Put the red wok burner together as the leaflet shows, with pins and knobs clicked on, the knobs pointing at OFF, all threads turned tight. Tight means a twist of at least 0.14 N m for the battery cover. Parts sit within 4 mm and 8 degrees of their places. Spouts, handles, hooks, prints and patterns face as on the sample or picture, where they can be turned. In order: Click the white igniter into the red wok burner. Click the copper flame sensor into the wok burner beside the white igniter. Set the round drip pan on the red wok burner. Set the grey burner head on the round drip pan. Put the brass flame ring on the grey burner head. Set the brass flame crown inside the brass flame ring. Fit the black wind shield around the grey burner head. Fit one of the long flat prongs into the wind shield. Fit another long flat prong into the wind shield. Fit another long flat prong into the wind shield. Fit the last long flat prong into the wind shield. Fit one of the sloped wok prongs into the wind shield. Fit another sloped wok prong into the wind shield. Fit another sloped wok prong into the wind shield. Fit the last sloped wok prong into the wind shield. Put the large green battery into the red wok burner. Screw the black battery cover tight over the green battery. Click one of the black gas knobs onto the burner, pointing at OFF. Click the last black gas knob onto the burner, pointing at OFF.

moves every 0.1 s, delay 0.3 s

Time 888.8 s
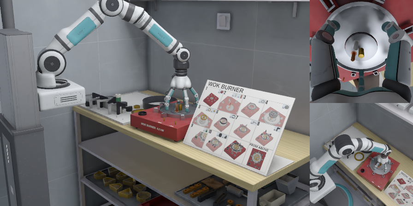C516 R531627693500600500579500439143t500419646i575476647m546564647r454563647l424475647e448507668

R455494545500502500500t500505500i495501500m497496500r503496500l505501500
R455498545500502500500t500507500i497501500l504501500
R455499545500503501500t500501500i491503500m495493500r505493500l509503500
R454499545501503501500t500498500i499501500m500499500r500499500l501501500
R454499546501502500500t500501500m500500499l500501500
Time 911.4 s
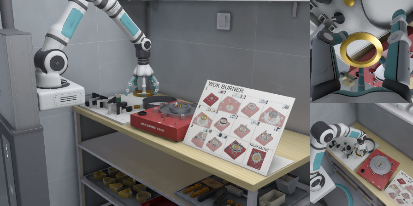C516 R489621726500600500563500423106t500438647i598468641m535549647r465548647l410471645e426494678

R549498459500499500500
R548500459
R546502460i496501502
R541505466
R533509472499499499500
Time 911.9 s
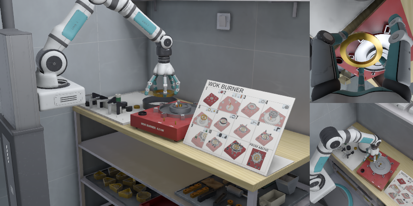C516 R516619705499600501564501423106t500438647i592470644m536549647r465548647l411471645e438499671

R521512482
R509513491
R502509497
hold
hold
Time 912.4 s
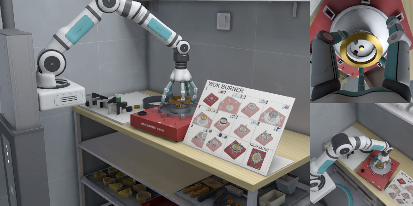C516 R531625692499600500565500424106t500438647i589471645m536549647r465548647l411471645e448507668

hold
hold
hold
R499498500
R498498501
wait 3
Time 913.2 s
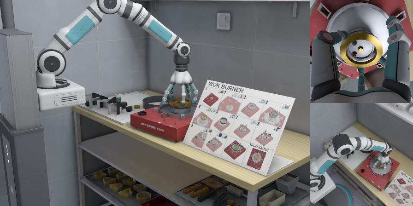C516 R531626692500600500565500424106t500438647i589471645m536549647r465548647l411471645e449508668

R499499499
R499502499
R499504499
R499504499
R499503499
R499502499
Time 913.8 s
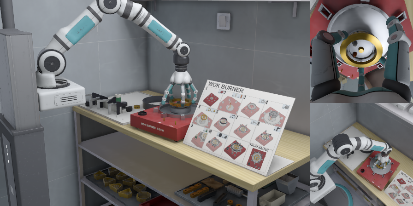C516 R531627692500600500565500424106t500438647i589471645m536549647r465548647l411471645e449508668

R499502499
R499503500
R499503500
hold
hold
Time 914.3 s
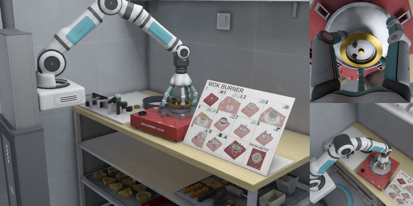C516 R531629692500600500565500424106t500438647i589471645m536549647r465548647l411471645e450509668

R499500499t500507500m496495500r503494500
Rt500502500m499498500r501498500
Rt500499500m500501500r500501500
Rr500501500
Rm501501500r500501500
hold
R500498499
R500492499
R499485500
R499483500
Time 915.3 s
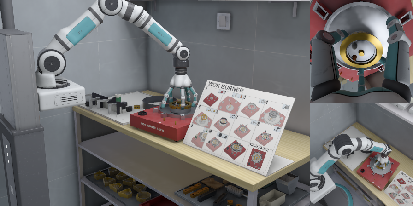C516 R531630692500600500565500424109t500436647i589471645m537550647r464550647l411471645e450509668

R499485499501500500500t500498500i508497496m501502500r498502500l492497496
R500490499t500496500i513496492m503504500r496505500l485495491
Rt500495500i513496492l482494489
Ri513496491l486495490
Rt500499500i512496491l490497492
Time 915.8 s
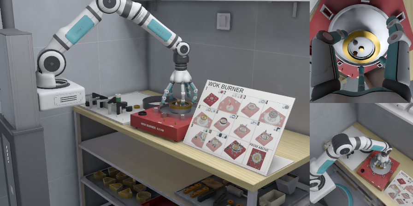C516 R531623692500600500565500424110t500436647i592470644m537551647r464550647l407470643e448506667

Rt500501500m500501500l495498495
R498498500t500499500i507498494m499499500r501499500l495498496
R495494504500501500500t500503500m497496500r503496500
R491489510500503500500t500506500m495493500r505493500
R482489520500506500500t500510500m493491500r506491500
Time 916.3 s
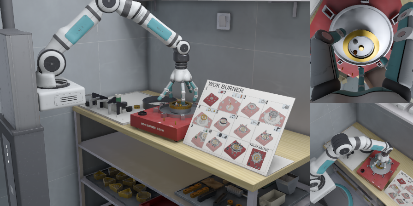C516 R531623692500600500565500424119t500432647i610464632m539554647r461554647l392465633e447506667

R474491530500510500500t500511500m493491500r507490500l499500499
R465495540500514500500t500508500m493491500r507490500
R461497547500517500500t500506500m493490500r507490500
R458498549500517500500t500506500m493490500r507491500
R458499549500517500500t500508500m493490500r507490500
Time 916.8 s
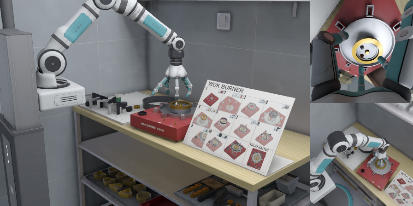C516 R522619703500600500555500417095t500443647i613464629m532544647r468544647l388463629e440501672

R458499549501518500500t500510500m493490500r507490500
R458499549501518501500t500511500m493490500r507490500
R458499549501518501500t500511500m497496500r503496500
R458500549500518501500t500511500m497496500r503496500
R459505548500517500500t500511500m498497500r503497500
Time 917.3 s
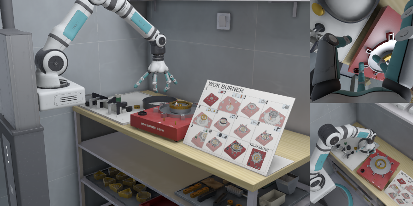C516 R500619730501600500525500403065t500454647i613464629m522530647r478530647l387463629e430498682

R462512545501516500500t500502499i499500501m497496499r503496499l501500501
R470520535501515500500t500501500i500499500m499499500r501499500l499500500
R479526524501512500500t500503500i500499500m499499500r501499500
R489525512501507501500t500504499i499500501m499498499r501498499l501500501
R496519504501504501500t500501500i500501500m500499500r500499500l501500501
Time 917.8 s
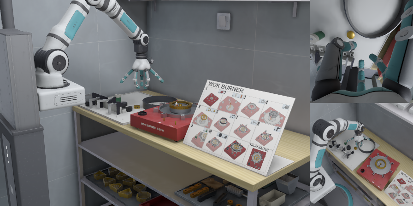C516 R478622756500600499494500400046t500467646i613464629m518524647r482524647l388463629e424501694

R499509500t500501500
Rm500501500l499500499
Ri503499497m500501500
Ri502499498
Ri503498496l498499498
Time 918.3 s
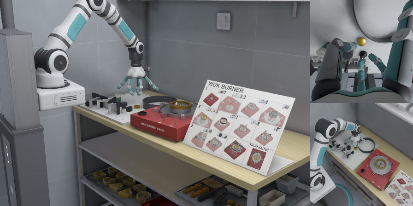C516 R474633761500600500484500401043t500469646i611464631m517523647r483523647l388463630e425506698

Ri502499498
R500499498l498499498
R501499497i503499497
Ri501500498
hold
Ri502500498
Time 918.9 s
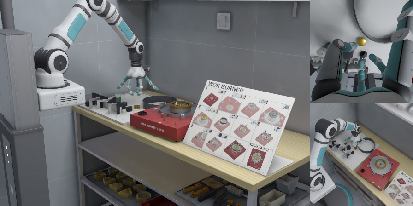C516 R474632761500600500484500401043t500470646i611464631m517524646r482523647l387463629e425505698

Ri502499498
R499502499i502499498
R499509499i503499497
R499518499i504499496
R500525499
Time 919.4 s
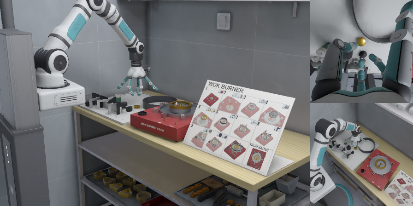C516 R474633761500600500484500401043t500470646i610464632m517524646r482523647l387463629e426506698

R500528499500500499500
R500528499
R499524499
R499519499
R499512498
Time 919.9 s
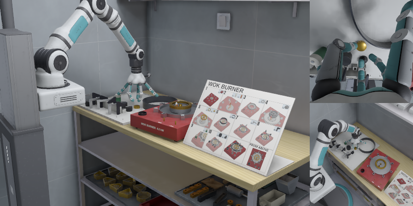C516 R474645761500600500484500401043t500470646i610464631m517524646r482523647l387463629e429512703

hold
hold
Rr500501500
R500499499
Rt500503500i502499498m498497500r502497500
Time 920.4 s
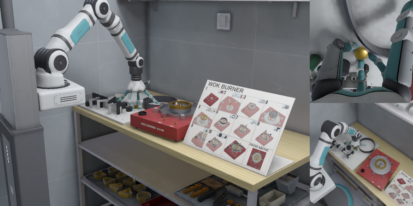C516 R474652761500600500484500401043t500470646i611464631m517524646r482523647l387463629e431515705

Rt500505500m497496500r503496500
hold
Rt500505500m497496500r503496500
Rt500505500m497496500r503496500
Rt500499500m499498500r503496500
Rt500503498m499498498r502497498
Rt500506497i499500500m497496497r504495497l502501502
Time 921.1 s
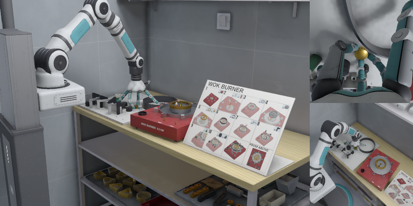C516 R474652761500600500484500401034t500475647i611464631m515520647r485521647l387463629e431515705

Rt500511495i496501504m495494496r505494496l506502505
Ri493502506l507503506
Rt500509496i494502505l506502505
Ri494502504m496493497l506502505
Rt500507497i496502503r505493496l506502505
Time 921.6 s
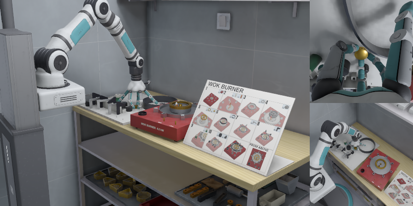C516 R474652761500600500484500401031t500477646i608465634m514519646r486519647l391464632e431515705

Ri497501502l506502504
Ri495502503l506502504
R500494499
R500486499m495494497r504495497l506502503
R499475499i495501503
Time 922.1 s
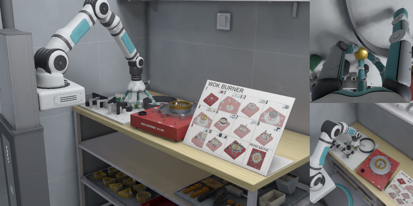C516 R474652761500600500484500401030t500477646i600467640m514519646r486519646l401468640e431515705

R499465499
R501455497i496501502l505501502
R503446495500502500500
R511448485500505501500
R523458471499508501500i498501501l502501501
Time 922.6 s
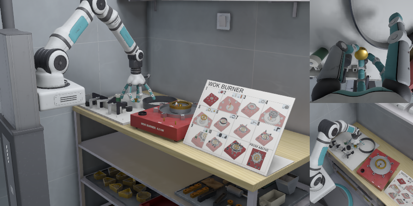C516 R474638761501600500484500401030t500477646i593469644m514519646r486519646l407470643e427508700

R533472459499510501500
R538485454500510500500
R539493452500510500500
R539497451499511500500
R540499451499511500500
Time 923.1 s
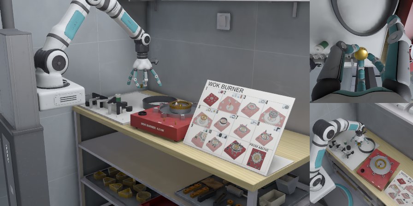C516 R485619748500600500472500404030t500477646i591470645m514519646r486519646l410471645e425499689

R540500451499510500500
R540499451499510499500
R539499451499511499500
R538499452499511500500
R538501453499510500500
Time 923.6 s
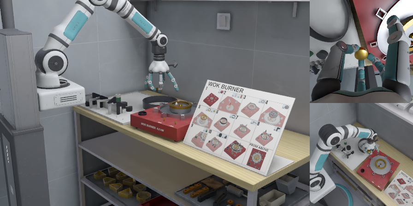C516 R509618719499600499452499412030t500477646i590470645m514519646r486519646l411471645e435500677

R534504458500509499500
R528508464500507499500
R520511474499505500500
R511513486
R504510495500501499500
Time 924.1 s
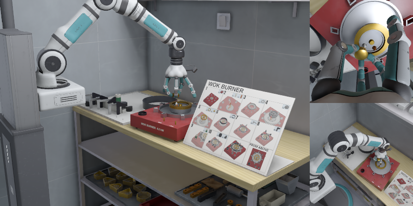C516 R528620696499600499437499422030t500477646i590470645m514519646r486519646l411471645e446505669

R500504498
hold
hold
hold
hold
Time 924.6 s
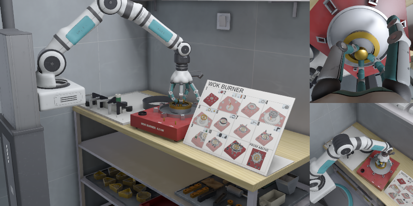C516 R531625692499600499435498424030t500477646i590470645m514519646r486519646l411471645e449508668

hold
R499499500
hold
R499499500
hold
Rm496493497r505496498
hold
R499500500499500499500
R498502500497500498500
R498502499497500497500
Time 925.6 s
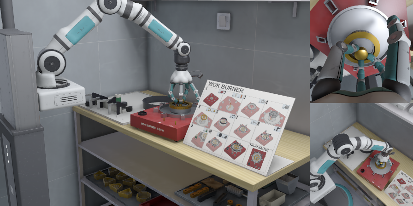C516 R531625692499600499435498424030t500477646i590470645m514519646r486519646l411471645e449508668

R498502499497500498500
R499503499498500499500
R500504500
R499504499
R499503499
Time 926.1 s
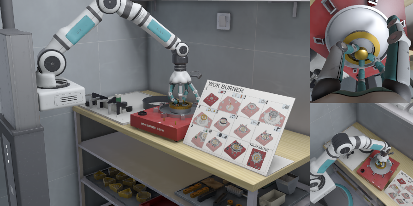C516 R531626692502600494435497424030t500477646i590470645m514519646r487519646l411471645e448508670

R499503499
R499503500
R499504499
R499503499m494493496r503495497
R499502499
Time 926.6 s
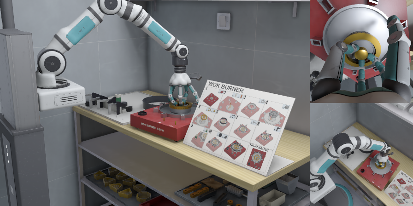C516 R531629692503600494435497424030t500477646i590470645m514519646r487519646l411471645e449509670

hold
hold
Rt500503499m497496498r502497499
R499500499t500499500m500499500r501500500
Rm501500500r500501500
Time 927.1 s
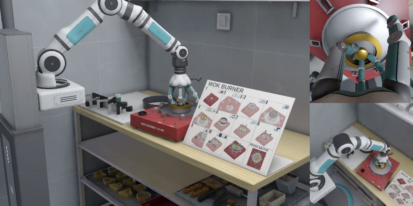C516 R531630692503600494435497424030t500478646i590470645m514519646r486519646l411471645e449509670

R499499500t500499500m501500500r500501500
Rt500499500m500501500r499501500
R500498499t500498500m500501499r499501500
R500493499501500500500t500494500i501500499m503504499r497504500l498500499
R499487499502500500500t500493500i512496493r497504500l489496494
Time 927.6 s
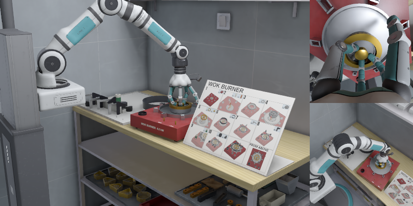C516 R531630693503600494435497424034t500476646i590470645m515520647r486521646l411471645e449509670

R499484498504500502500t500495500i513496492l484495491
R499484498505500503500i513496492
R500489499i512496491r499500500l488496491
Ri510497492l491497492
R500500500501500500500t500501500i507498494
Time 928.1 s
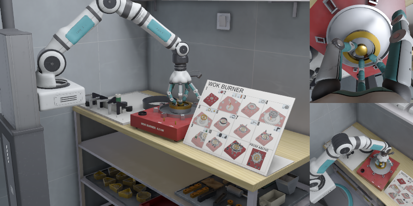C516 R531624692500600499435499424045t500469646i602467638m518524646r483525646l397467637e448507668

Ri504499496
R499499499t500500501l498499498
R498498500t500497501m502503500r498503500
R497494504t500493500m504505500r496505500
R496490510t500491500m505508500r494508500
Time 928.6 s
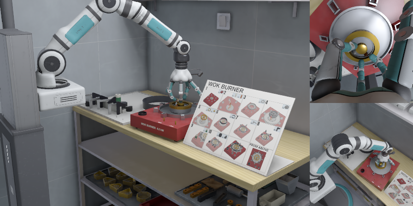C516 R531623692500600500435500424045t500470646i612464630m518524646r482524646l388464630e448507667

R493489521500499500500t500489500m506509500r494509500
R489492532500498500500t500489500m507510500r493510500
R485494544500498500500t500488500m507510500r493510500
R482496552500498500500t500489500m507510500r493510500
R481498556500497500500t500489500m507510500r493510500
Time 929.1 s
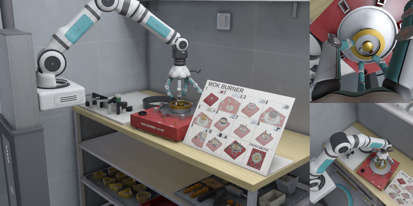C516 R528619701500600500436500423069t500457647i612464629m525534646r475534646l388463629e445505671

R481499556500497500500t500489500m507510500r493510500l499500500
R481499556500497500500t500488500m507510500r493510500
R481500557501497500500t500488500m507510500r493510500
R481501557501497500500t500488500m507510500r493510500
R481504555501497500500t500489500m507510500r493510500
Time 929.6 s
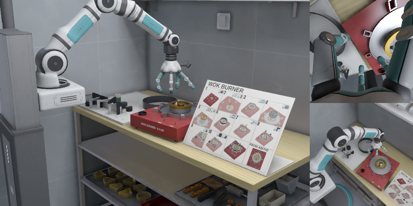C516 R518618731500600499440499420104t500440647i612464629m535548646r465548647l387463629e442508684

R482511552501497500500t500489500m507510500r493510500
R484520546t500489500m507509500r493510500
R489527532500498500500t500490500m506508500r494508500
R493529519t500494500
R497525508501499500500
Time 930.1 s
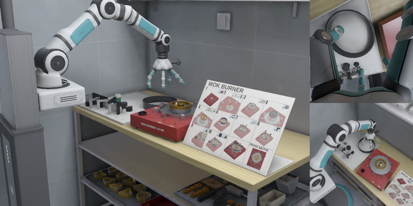C516 R509624761500600499444500417140t500422647i612464629m545563647r454563647l387463629e441518698

R499518502
R500508499
hold
hold
hold
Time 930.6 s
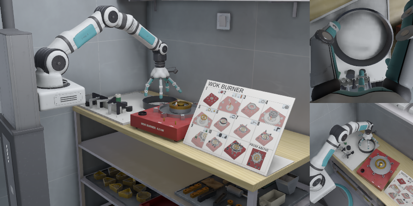C516 R507636766500600499445499416152t500416647i612464629m549568647r451568647l387463629e442525703

hold
R500499498
hold
R500499498
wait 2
R500505498
R500512498
R500519499
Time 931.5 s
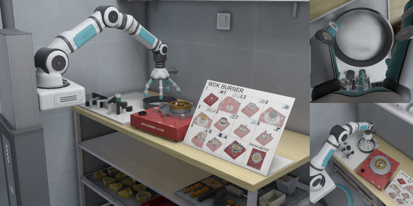C516 R507636766500600500445500416152t500416647i612464629m549568647r451568647l387463629e443525703

R499522499
R499520499
R500514499
R500507498
hold
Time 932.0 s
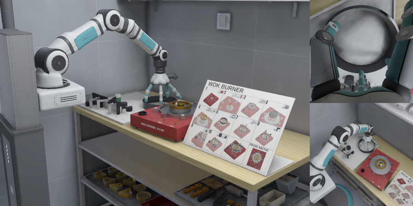C516 R507645766500600500445500416152t500416647i612464629m549568647r451568647l387463629e444530705

hold
hold
R499499499t500495499m504505498r496505498
hold
Rt500495499r496505498
Rt500495499m503503499r497504499
